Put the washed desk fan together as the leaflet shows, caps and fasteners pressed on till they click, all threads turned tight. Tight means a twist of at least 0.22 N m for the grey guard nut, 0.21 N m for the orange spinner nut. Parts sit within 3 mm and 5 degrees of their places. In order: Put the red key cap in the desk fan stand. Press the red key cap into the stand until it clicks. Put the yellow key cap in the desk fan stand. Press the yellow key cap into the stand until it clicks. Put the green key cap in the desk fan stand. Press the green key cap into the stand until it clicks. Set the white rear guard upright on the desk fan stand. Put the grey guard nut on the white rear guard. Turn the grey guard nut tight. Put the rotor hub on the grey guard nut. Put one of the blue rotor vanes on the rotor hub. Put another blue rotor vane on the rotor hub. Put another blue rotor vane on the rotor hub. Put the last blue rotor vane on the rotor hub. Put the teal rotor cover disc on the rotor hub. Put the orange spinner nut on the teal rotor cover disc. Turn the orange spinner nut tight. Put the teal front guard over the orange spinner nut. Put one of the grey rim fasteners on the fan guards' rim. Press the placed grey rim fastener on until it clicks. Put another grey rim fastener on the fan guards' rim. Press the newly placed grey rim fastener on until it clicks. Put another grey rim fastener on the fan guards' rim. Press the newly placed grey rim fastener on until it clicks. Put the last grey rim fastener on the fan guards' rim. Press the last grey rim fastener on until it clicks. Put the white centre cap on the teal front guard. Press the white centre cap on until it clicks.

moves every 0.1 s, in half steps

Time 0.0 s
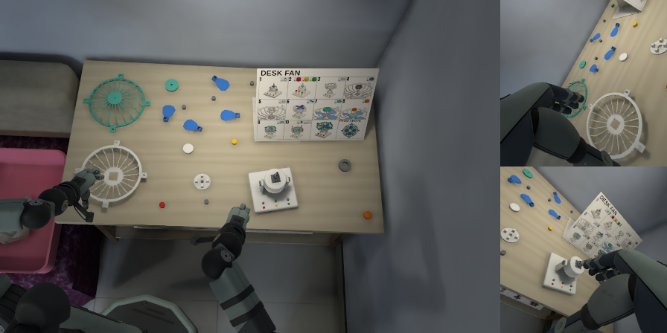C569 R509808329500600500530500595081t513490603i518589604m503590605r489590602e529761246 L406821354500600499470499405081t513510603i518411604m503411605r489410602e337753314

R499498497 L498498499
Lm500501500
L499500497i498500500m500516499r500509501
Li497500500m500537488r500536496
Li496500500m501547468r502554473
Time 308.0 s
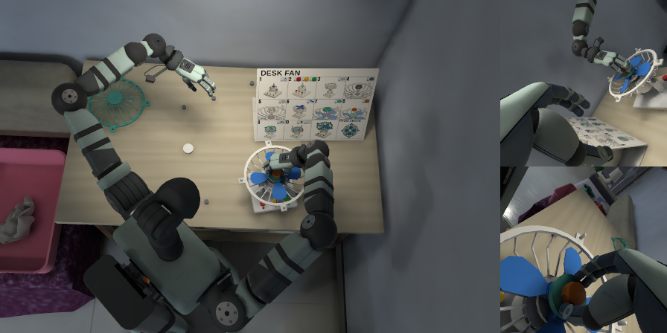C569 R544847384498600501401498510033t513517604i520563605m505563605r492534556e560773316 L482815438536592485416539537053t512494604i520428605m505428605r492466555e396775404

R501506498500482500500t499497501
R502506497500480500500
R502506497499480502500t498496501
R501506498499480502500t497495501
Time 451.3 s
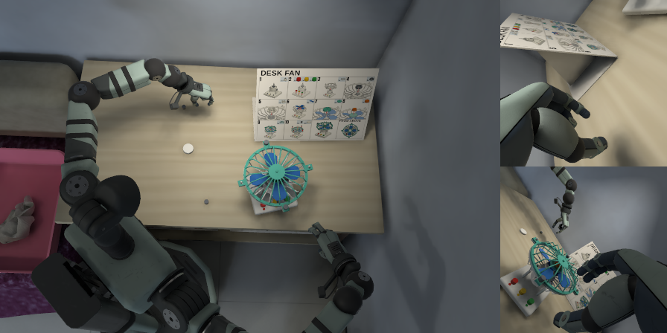C569 R568815320485592536464461584052t513507605i520572605m506572605r492534555e539785234 L477862453500600500401500486019t512483604i513439605m505464562r492466556e393803422

L413556564500490500500
L428548552502492501500
L446540537
L467526522500498500500
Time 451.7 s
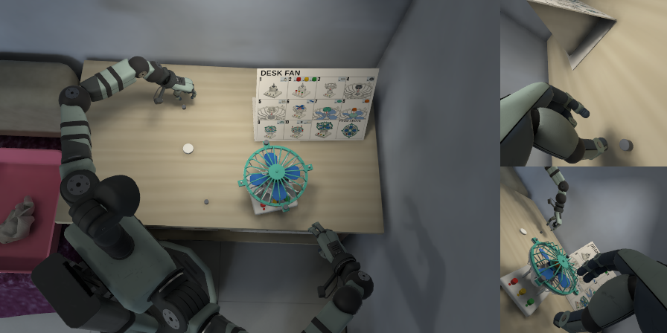C569 R568815320485592536463461584052t513507605i520572605m506572605r492534555e539785234 L463872464500600500402500481020t512484604i513438605m505464562r492466556e387806421

L480520513500498500500
L489512507
L493508503
hold
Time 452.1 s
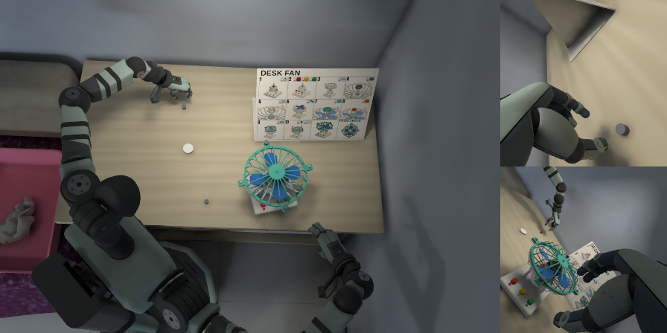C569 R568815320485592536464461584052t513507605i520572605m506572605r492534555e539785234 L459876467500600500402500480020t512484604i513438605m505464562r492466556e386808421

hold
L499500497
hold
L498502496
L499520490
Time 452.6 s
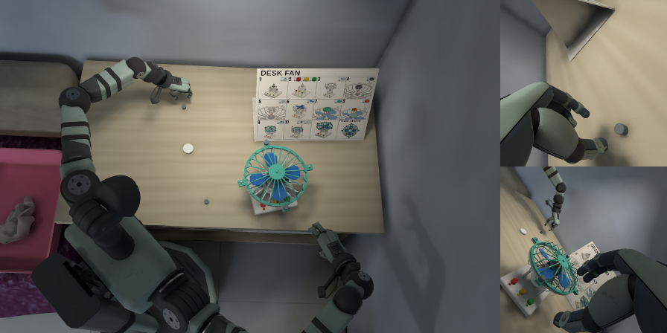C569 R568815320485592536464461584052t513507605i520572605m506572605r492534555e539785234 L459877467500600500402500480020t512484604i513438605m505464562r492466556e386808421

L501542484
L499550486501498498500
L499544490t500497500i500502500
L499532494t500494500i500505500
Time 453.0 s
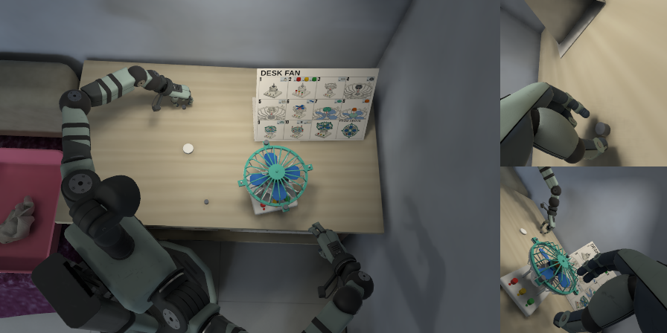C569 R568815320485592536464461584052t513507605i520572605m506572605r492534555e539785234 L459886464500600500402500479020t512483604i513438605m505464562r492466556e386811420

L499522497
L498512499t500495500i500505500
Lt500496500i500505500
Lt500496500i500505500
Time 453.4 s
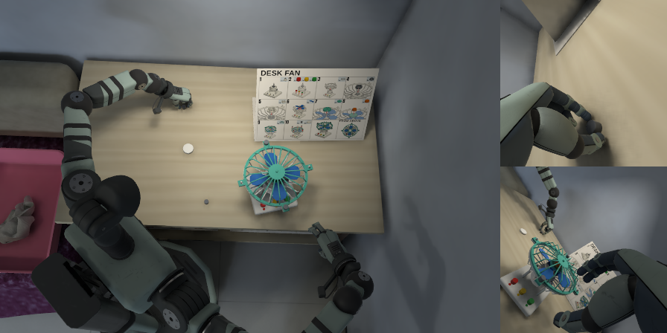C569 R568815320485592536464461584052t513507605i520572605m506572605r492534555e539785234 L459889464500600500402500479010t513477605i513444605m505464562r492466556e387813420

Lt500496500i500505500
Lt500496500i500505500
Lt500495500i501505500
Lt500497499i500503499
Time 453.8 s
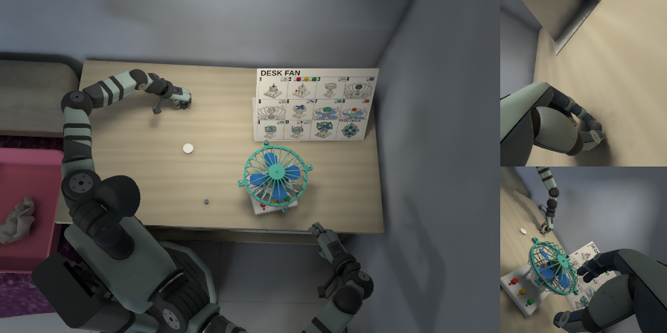C569 R568815320485592536464461584052t513507605i520572605m506572605r492534555e539785234 L459889464500600500402500479005t513474605i513448606m505464562r492466556e387813420

Lt500494498i501507498m500500498r500500498
Lt501494498m500500497
Lt500492498i501508498r500500497
Lt501492498m500500497
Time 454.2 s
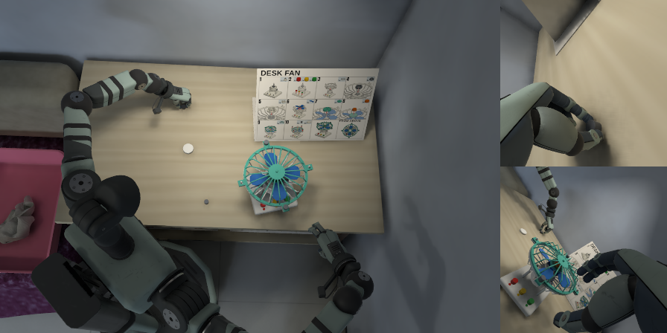C569 R568815320485592536464461584052t513507605i520572605m506572605r492534555e539785234 L459889464500600500402500479004t513473604i513449606m505464560r492466554e387813420

Lm500500497r500500498
Lr500500498
Lm500500497r500500498
hold
L501500498m500499498r500499498
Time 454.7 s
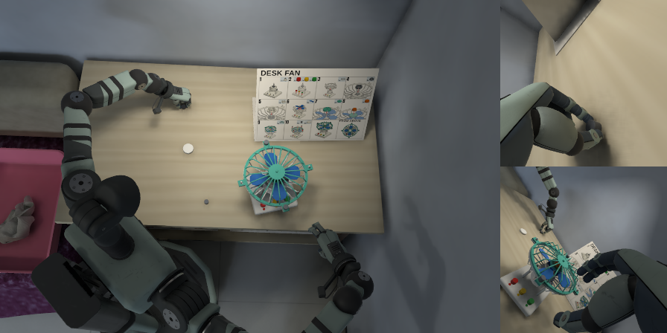C569 R568815320485592536464461584052t513507605i520572605m506572605r492534555e539785234 L459889464500600500402500479004t513473605i513449606m506463556r492466551e386813420

hold
hold
L499498497
hold
L498484499
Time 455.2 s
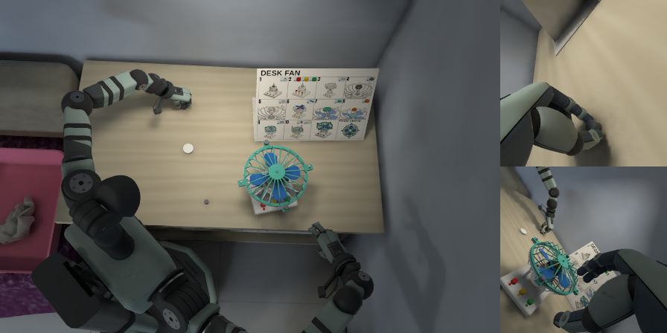C569 R568815320485592536464461584052t513507605i520572605m506572605r492534555e539785234 L460889464500600500402500479004t513473605i513449606m506462555r492465549e387813420

L499462497500502500500
L508442484500504500500e491484499
L522432460500508500500
L538428434500514500500
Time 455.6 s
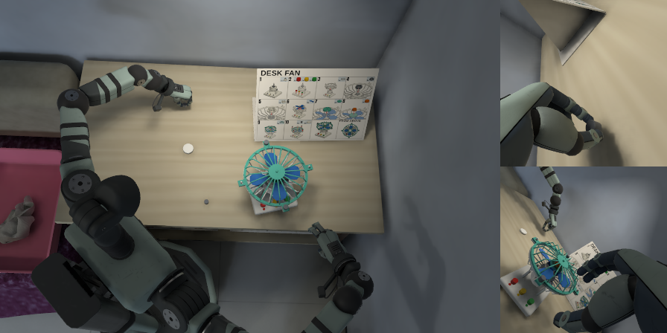C569 R568815320485592536464461584052t513507605i520572605m506572605r492534555e539786234 L462879460500600500402500482004t513473605i513449606m506462555r492465549e384809420

L550430416500518500500
L556438405499520502500
L559442400499520502500
L559446400500522500500e534486507
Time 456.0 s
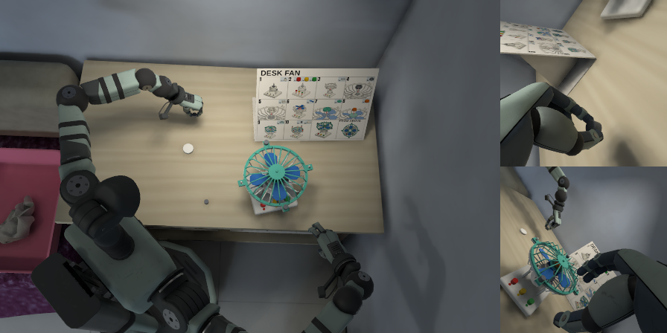C569 R568815320485592536464461584052t513507605i520572605m506572605r492534555e539786234 L474866441500600500400500496004t513473605i513449606m506462555r492465549e386804421

L560450399498524499500e541488509
L560454399498524499500e551488508
L561454397500524500500e561486507
L561456397500524500500
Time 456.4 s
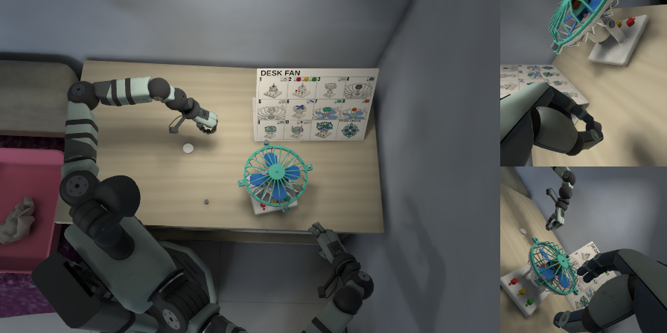C569 R568815320485592536463461584052t513507605i520572605m506572605r492534555e539785234 L487856420500600500401500513004t513473605i513449606m506462555r492465549e396801422

L562456395497524501500
L562458395497524501500
L561462394500524500500
L560466396500522500500e589480485
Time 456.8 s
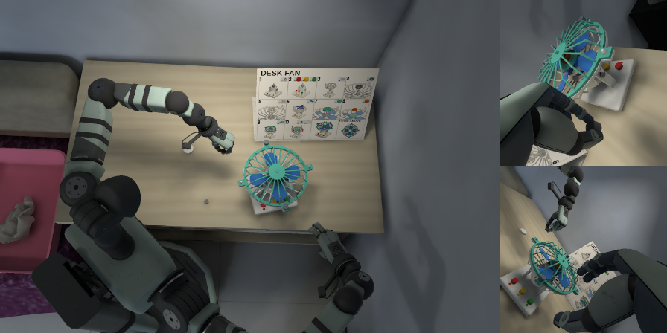C569 R568815320485592536464461584052t513507605i520572605m506572605r492534555e539786234 L501847398499600500405500530004t513473605i513449606m506462555r492465549e413795422

L559470397498518499500e591488478
L553476410498514499500
L540484431500510500500
L526490450500508500500
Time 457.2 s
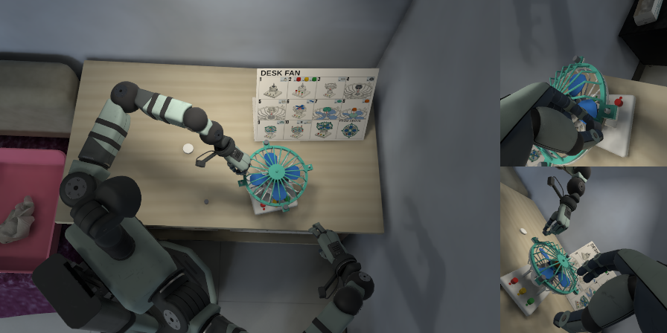C569 R569815320485592536464461584052t513507605i520572605m506572605r492534555e539786234 L511843381499600499408499540004t513473605i513449606m506462555r492465549e429792417

L515498467
L509502482499502497500
L504504490
L500504496500502500500
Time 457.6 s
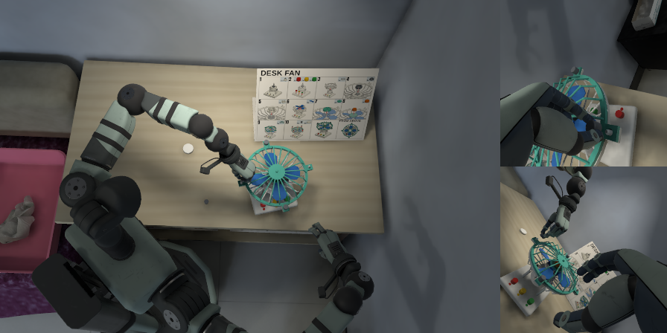C569 R568815320485592536464461584052t513507605i520572605m506572605r492534555e539786234 L515842374500600499410500543004t513473605i513449606m506462555r492465549e434792415

hold
hold
hold
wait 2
L494498501
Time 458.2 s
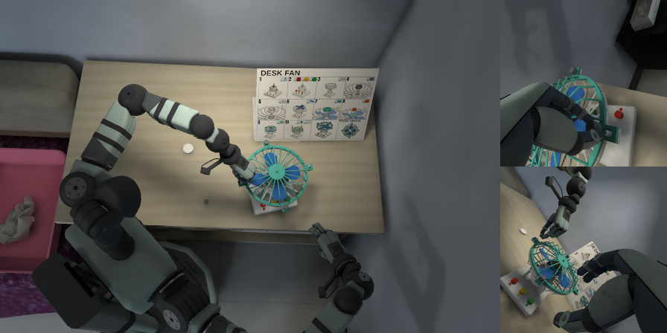C569 R568815320485592536464461584052t513507605i520572605m506572605r492534555e539786234 L515843374499600499410500543004t513473605i513449606m506462555r492465549e434792415

hold
hold
hold
L493504500
L490508501
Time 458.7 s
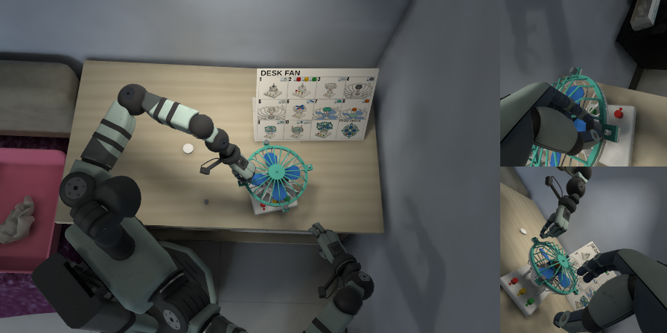C569 R569815320485592536464461584052t513507605i520572605m506572605r492534555e539786234 L515843374499600499410500543004t513473605i513449606m506462555r492465549e433792415

L493510500
L496508500
L497506501
L497506501
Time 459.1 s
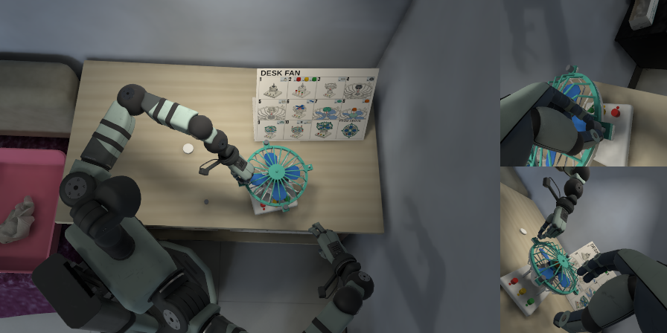C569 R568815320485592536464461584052t513507605i520572605m506572605r492534555e539786234 L514845375499600499410499543004t513473605i513449606m506462555r492465549e433793416

L497510501
L496512500
L497510501
L498508499
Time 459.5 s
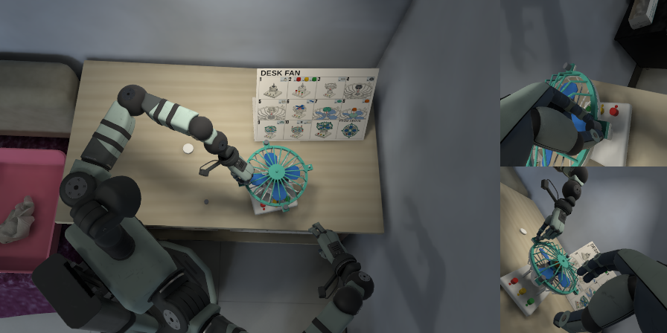C569 R568815320485592536464461584052t513507605i520572605m506572605r492534555e539786234 L514847375499600499410500543004t513473604i513449606m506462555r492465549e433794416

hold
hold
hold
Lt501497499i501504499
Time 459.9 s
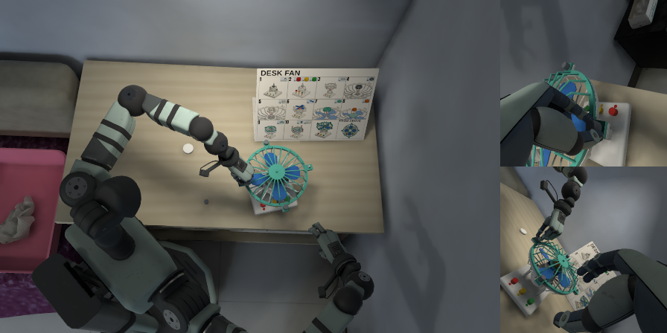C569 R568815320485592536464461584052t513507605i520572605m506572605r492534555e539786234 L514848374499600499410500543004t513473605i513449606m506462555r492465549e433794416

Lt500499500i500501500
Lt500501500i500499500
hold
Lt500501500i500499500
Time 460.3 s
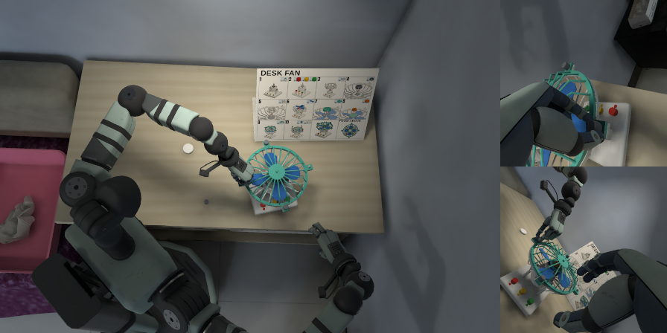C569 R568815320485592536464461584052t513507605i520572605m506572605r492534555e539786234 L514848374499600499410500543007t513474605i513448606m506462555r492465549e433794416

Lt500501500i500499500
Lt500504500i499496500
Lt500503500
Lt500501500m500500502r500500502
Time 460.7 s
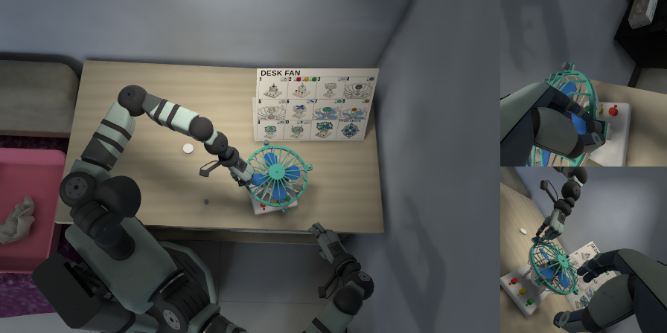C569 R568815320485592536464461584052t513507605i520572605m506572605r492534555e539786234 L514848374499600499410500543011t513477605i512444606m506462555r492465549e433794416

Lm500499503r500501504
L496494500m500501505r500501505
L496484500i500501500e504498498
L497478501m500500502r500500502e504496498
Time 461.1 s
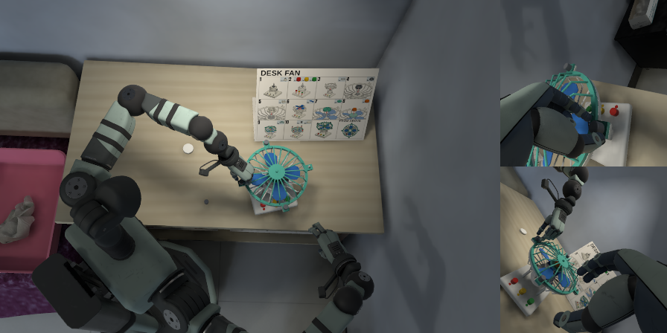C569 R568815320485592536464461584052t513507605i520572605m506572605r492534555e539786234 L514846375499600499410500543011t513477605i512444606m506463560r492466554e433794416

L497480501m500500502r500500501
L491486504i500501499r500500501
L483494508
L479500511m499500502
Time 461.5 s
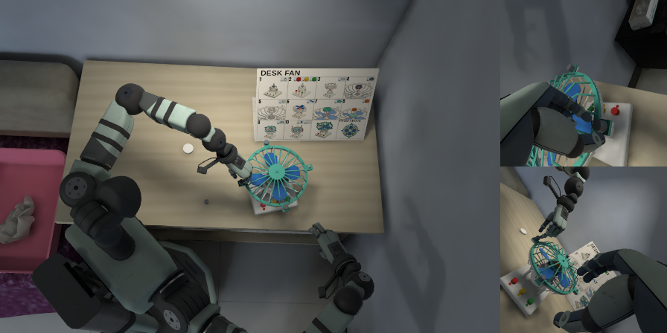C569 R569815320485592536464461584052t513507605i520572605m506572605r492534555e539786234 L512844376499600499410500543010t513477605i513445605m506463561r492466555e432793416

L480502509
L485502505
L492502502
hold
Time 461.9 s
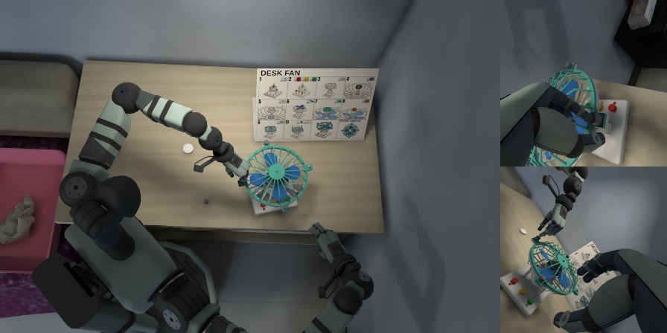C569 R568815320485592536464461584052t513507605i520572605m506572605r492534555e539786234 L510845377499600499410500543010t513477605i513445605m505463563r492466555e429793417

hold
L497498501
L497500501
L497504501
L497510501
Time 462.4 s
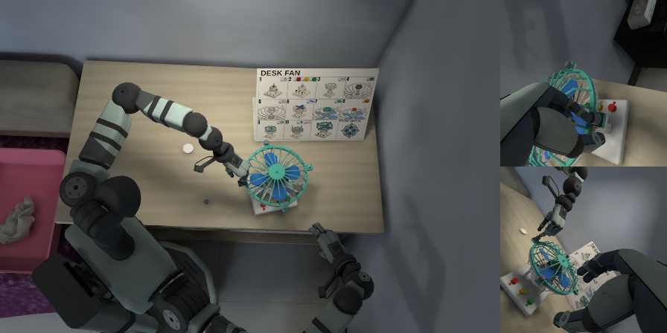C569 R568815320485592536464461584052t513507605i520572605m506572605r492534555e539786234 L510845377499600499410500543010t513477605i513445605m505463563r492466555e429794417

L497516501
L496520502
L496526502502500501500i500498501
L496526502i500496502
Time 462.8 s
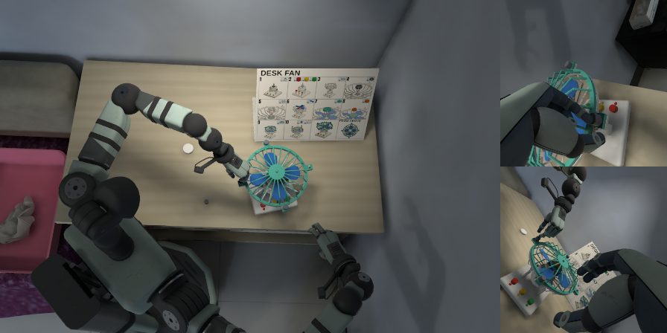C569 R568815320485592536463461584052t513507605i520572605m506572605r492534555e539785234 L511846377501600499410501543008t513477605i513449604m505463563r492466555e429795418

L493526503i499494502
Li499492503
Li498490503
Li498488503
Rt500499500i500501500m500499500 Li498487503
Rt500496500i498506501m499490497 Li497485503
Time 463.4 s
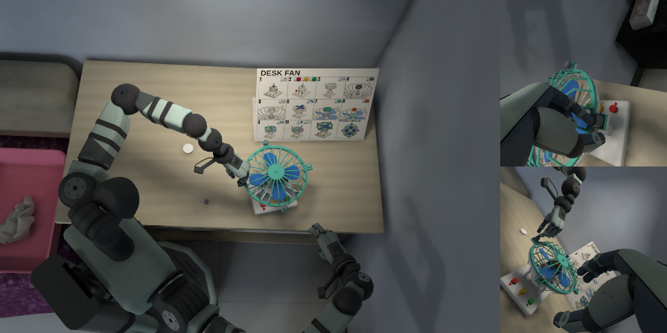C569 R568815320485592536463461584053t513507605i520572605m506572605r492534555e539785234 L511846376502600499410502543007t513477605i514451604m505463563r492466555e429795418

Rt500490500i496512500m498475484 Li497485503
Rt500486499i495514499m499470469 Li497484503
Rt500487499i495511498m501477467 Li497484503
Rm501489476 Li497483503
